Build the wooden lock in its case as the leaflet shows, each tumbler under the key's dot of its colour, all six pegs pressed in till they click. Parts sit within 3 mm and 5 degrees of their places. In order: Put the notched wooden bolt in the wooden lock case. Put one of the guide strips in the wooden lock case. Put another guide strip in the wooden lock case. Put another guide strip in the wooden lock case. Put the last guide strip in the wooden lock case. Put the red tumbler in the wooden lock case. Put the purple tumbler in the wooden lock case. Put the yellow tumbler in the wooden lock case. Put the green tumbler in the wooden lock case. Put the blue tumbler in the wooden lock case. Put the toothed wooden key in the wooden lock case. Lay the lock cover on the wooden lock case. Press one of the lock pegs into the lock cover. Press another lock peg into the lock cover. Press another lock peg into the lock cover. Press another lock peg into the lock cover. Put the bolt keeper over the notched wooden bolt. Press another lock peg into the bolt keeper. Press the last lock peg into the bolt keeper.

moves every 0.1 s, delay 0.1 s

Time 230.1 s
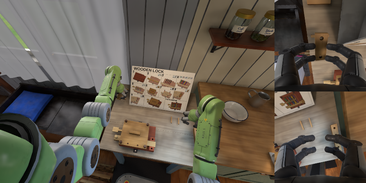C551 R582673334505598517590503457024t518480631i518520630m482519631r482481630e559636253 L469689394503600503596498473025t518522630i518481630m482481630r482521630e461615315

L496494483498536501500
R500499499 L496499481499537500500
L498499481500537500500
L505499477499538500500
L514499472499538500500
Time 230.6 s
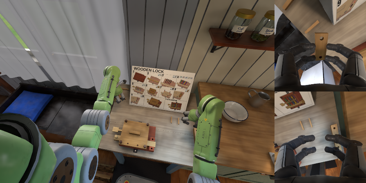C551 R582673334505598517590503457024t518480631i518520630m482519631r482481630e559636253 L467686384500600500554500416025t518522630i518481630m482481630r482521630e461620305

L524500466498537500500
L532500461497537500500
L535500459497537500500
L536500459497537500500e508511473
L536500459497537500500e508510475
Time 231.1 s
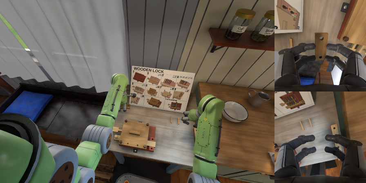C551 R582673334505598517590503457024t518480631i518520630m482519631r482481630e559636253 L480686367499600498493498400025t518522630i518481630m482481630r482521630e464625292

L536500458497538500500e507507476
L536499459497537500500e506505478
L536500458497537501500e505505480
L536500458498537501500e505504482
L536500459498537501500e505503483
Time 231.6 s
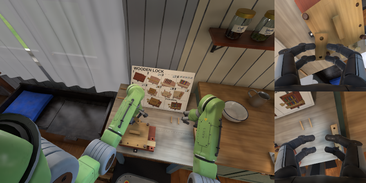C551 R582673334505598517590503457024t518480631i518520630m482519631r482481630e559636253 L501685342495600496425493434025t518522630i518481630m482481630r482521630e468629276

L537500458498537501500e505503486
L536500458498537502500e505503488
L535502459499537502500
L533506462499534501500
L524517472499524501500
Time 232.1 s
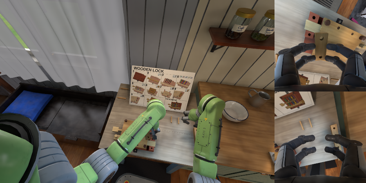C551 R582672334505598517590503457024t518480631i518520630m482519631r482481630e559636254 L520685321489599500401489498025t518522630i518481630m482481630r482521630e470631269

L514526483499514500500
L506524492499506499500
L501515498500502499500
L499506500
L499501499
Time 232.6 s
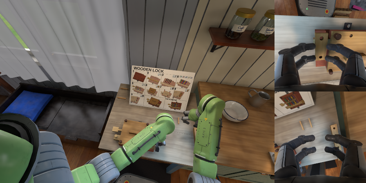C551 R582672334505598517590503457024t518480631i518520630m482519631r482481630e559636254 L526695315488599502402488518025t518522630i518481630m482481630r482521630e471634268

hold
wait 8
L499500499
hold
hold
hold
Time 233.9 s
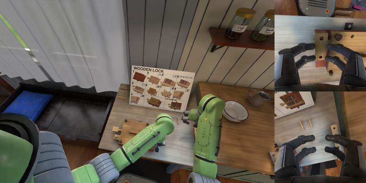C551 R582672334505598517590503457024t518480631i518520630m482519631r482481630e559636254 L526696315489599502402489517025t518522630i518481630m482481630r482521630e470635268

L499503498501499504500
L498506497502499507500
L499506498
L500503499
L499501499
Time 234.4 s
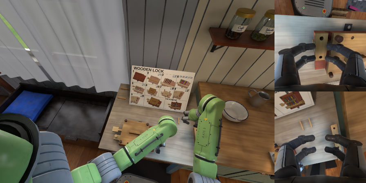C551 R582672334505598517590503457024t518480631i518520630m482519631r482481630e559636254 L525698314483598503403482516025t518522630i518481630m482481630r482521630e472634268

hold
hold
hold
Lm500511496r500486493
hold
hold
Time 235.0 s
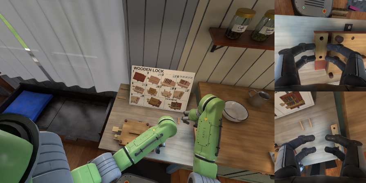C551 R582672334505598517590503457024t518480631i518520630m482519631r482481630e559636254 L525698314483598503403482516025t518522630i518481630m482481630r482521630e472635268

Lt500497499i500505498m500506498r500493497
Lt500500501i500501500m500500499r500499500
Lt500501500i500499500m500499500r500501500
Lt500502500i500498500m500498500r500502500
Lt500503499i500497500m500497500r500503500
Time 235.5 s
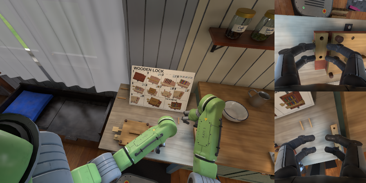C551 R582672334505598517590503457024t518480631i518520630m482519631r482481630e559636254 L525698314483598503403482516025t518522631i518481630m482480630r482521631e472635268

Lt500503500i500497500m500497500r500503500
Lt500503500i500495500m500495500r500504500
hold
Li500496501
hold
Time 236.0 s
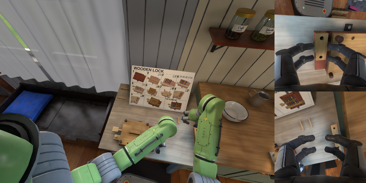C551 R582672334505598517590503457024t518480631i518520630m482519631r482481630e559636254 L525698314483598503403482516035t518526630i518476630m482475630r482526631e472635268

L499495499500500499500
L499488499499500496500
L495478503498500491500t500497500i500501499m500501500r500499499
L488467509498500487500t500495499i500505498m500504499r500495498
L477467519500500488500t500497500i500502500m500502500r500498500
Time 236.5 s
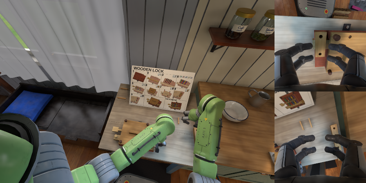C551 R582672334505598517590503457024t518480631i518520630m482519631r482481630e558636253 L524693315490599502402489517036t518526630i518474631m482474630r482526631e469634267

L466476531503500494500i500502499m500502499r500497499
L459484538504500498500t500496499i500506498m500506498r500494498
L458487540504500500500t500501500i500501500m500501500r500499500
L458488541505500500500t500498499i500505499m500505499r500495499
L458487540505500500500t500502501i500497502m500497502r500503502
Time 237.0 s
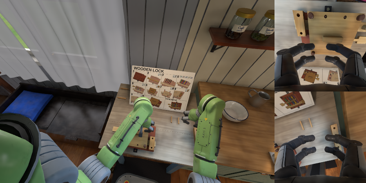C551 R582672334505598517590503457024t518480631i518520630m482519631r482481630e559636254 L508681331502600506401501517026t518521629i518480629m482480629r482520629e463633266

L457487539505499500500t500501501
L458487538505499500500
L463489534505500500500
L469490529504500500500
L477493521503500501500
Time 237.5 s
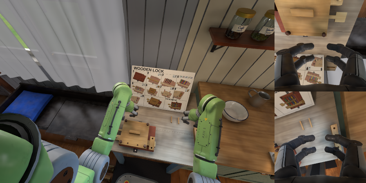C551 R582672334505598517590503457024t518480631i518520630m482519631r482481630e559636253 L486674352504599514401502517030t518523630i518477630m482477631r482523630e462632272

L485495513502500501500
L492497506
L497498502
hold
hold
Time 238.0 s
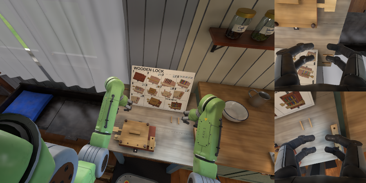C551 R582672334505598517590503457024t518480631i518520630m482519631r482481630e559636253 L478672359504599516401501516030t518523630i518477630m482477631r482523631e461632277

L500500499501500500500
hold
hold
B497499500
B486496500
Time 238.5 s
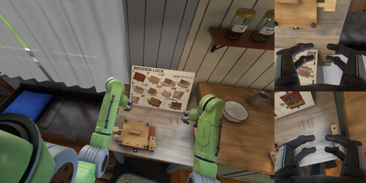C551 R582672334505598517590503457024t518480631i518520630m482519631r482481630e559636253 L478672359504598517401501517030t518523630i518477630m482477631r482523631e461632276

B470492499
B457488499
B449486499
B447485499
B450486499
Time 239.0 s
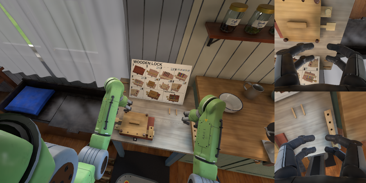C551 R582672334505598517590503457024t518480631i518520630m482519631r482481630e559636253 L478671359504598517401501517030t518523630i518477630m482477631r482523631e461632276

L501502504 B459489500
B473493500
B489497500
hold
hold
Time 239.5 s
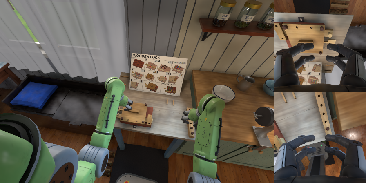C551 R582672336505598517590503457024t518480631i518520630m482519631r482481630e559636256 L479672361504598517401501517030t518523630i518477630m482477631r482523631e461632279

hold
hold
hold
hold
hold
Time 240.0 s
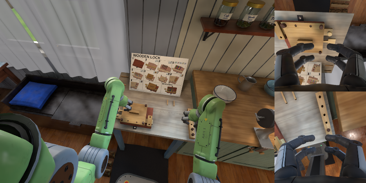C551 R582672334505598517590503457024t518480631i518520630m482519631r482481630e559636253 L478672359504598517401501516030t518523630i518477630m482477631r482523631e461632276

hold
hold
R502506496498499500500m500501500r500499500
R505513489496498501500
R509525481494496502500
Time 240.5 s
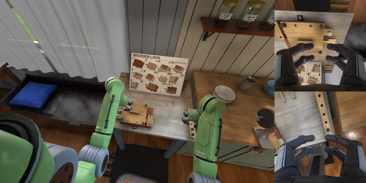C551 R583674333504599515591502458024t518480631i518520630m482519631r482480630e559636253 L478672359504599517401501516030t518523630i518477630m482477631r482523631e461632276

R513534476492495502500
R513535477491495502500
R510531481492496501500
R506522489495498500500
R502514495498499500500
